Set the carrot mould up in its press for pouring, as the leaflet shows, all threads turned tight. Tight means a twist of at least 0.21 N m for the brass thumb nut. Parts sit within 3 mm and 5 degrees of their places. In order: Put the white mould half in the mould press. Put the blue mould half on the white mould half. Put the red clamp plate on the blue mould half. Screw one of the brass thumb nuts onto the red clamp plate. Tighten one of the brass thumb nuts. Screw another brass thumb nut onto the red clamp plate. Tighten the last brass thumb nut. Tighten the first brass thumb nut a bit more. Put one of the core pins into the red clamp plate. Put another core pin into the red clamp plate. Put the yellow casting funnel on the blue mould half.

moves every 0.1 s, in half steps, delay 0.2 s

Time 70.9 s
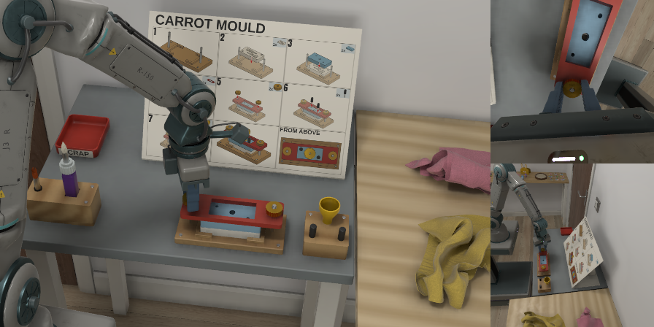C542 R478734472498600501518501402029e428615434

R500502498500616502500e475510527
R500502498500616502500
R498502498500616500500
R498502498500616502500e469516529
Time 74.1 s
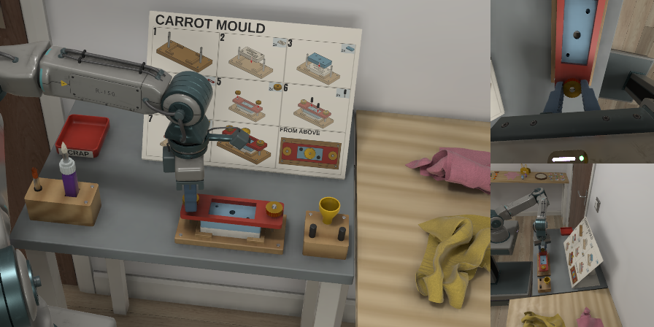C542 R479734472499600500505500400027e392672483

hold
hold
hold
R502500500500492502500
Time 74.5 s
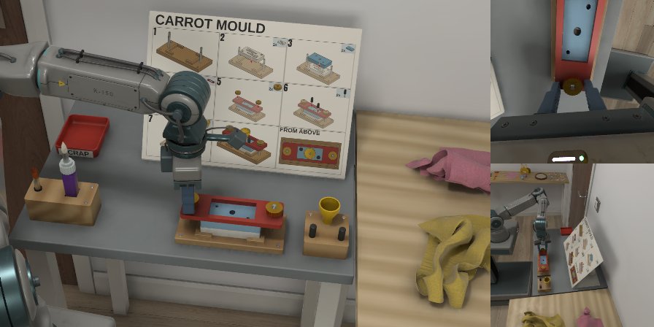C542 R478735472499600500505500400039e391672483

R504500498500454502500
R504500498500412500500e505468489
R504498498500392500500
R502498500500388500500e504460483
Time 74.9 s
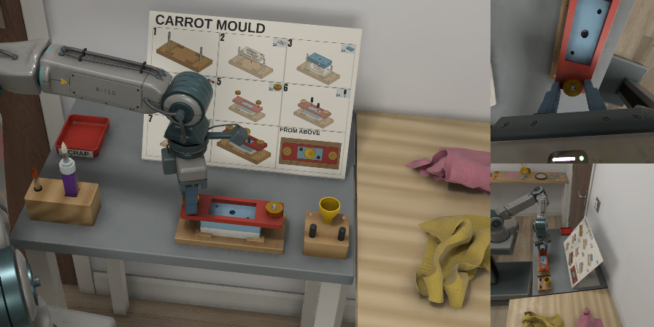C542 R479735472498600500537501407039e392668482

R502500500500388500500
R500500500500388500500e502458482
R500498500500386500500
R500500500500386500500e506456477
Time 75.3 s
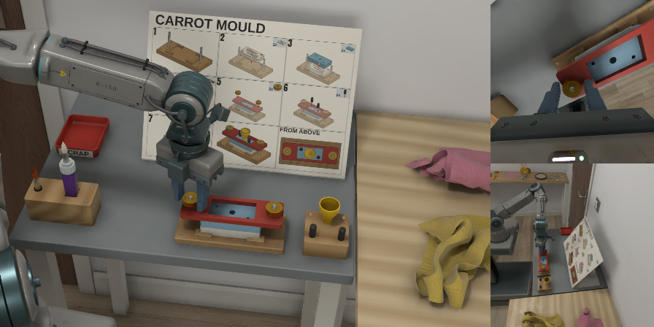C542 R479735472499600499590501456039e393661479

R500500500500388500500
R500500500500388500500e511454473
R500498500500388500500
R500498500500388500500e517452468
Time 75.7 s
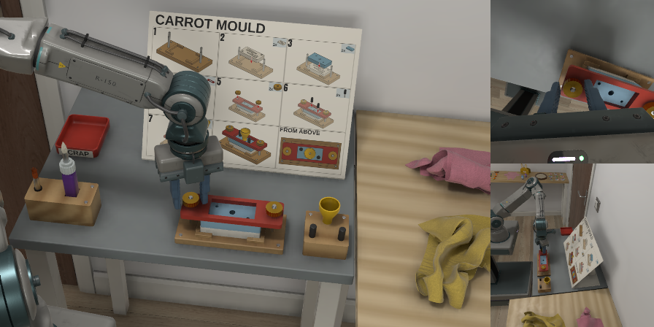C542 R479735472499600499593501537039e394651474

R500500500500388502500
R502500500500388500500e525452465
R502500500500388500500
R500500500500388500500e528456461
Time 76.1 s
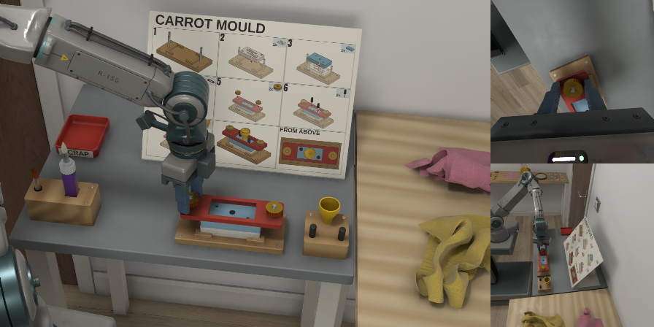C542 R479735472499600500534500594039e398641467

R500498500500388500500
R500498500500388500500e532458459
R500500500500388500500
R500502500500388500500e534466462
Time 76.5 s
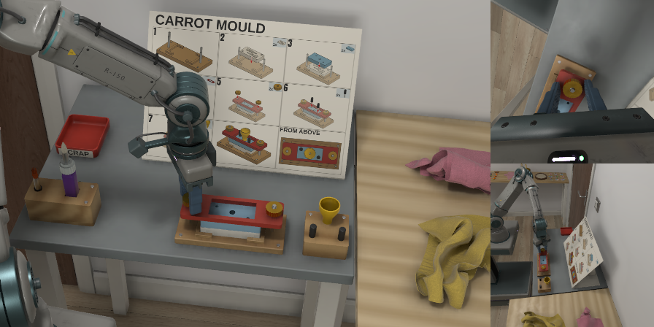C542 R479734472500600501453499588039e404631458

R500500500500388500500
R500498500500388500500
R500498500500388500500e533476465
R500500500500388500500
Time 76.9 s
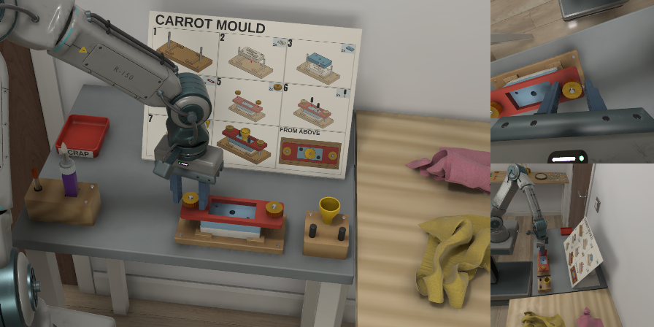C542 R478734472499600501403499524039e412623450

R500500500500388500500
R502500500500388500500e527486473
R500500500500388500500
R498500500500388500500
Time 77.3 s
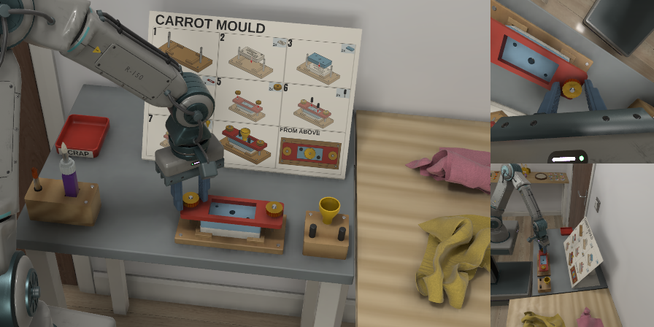C542 R479734472498600501417499444039e419618442

R500500498500388500500
R500500500500396500461e516492482
R498500502500434500500
hold
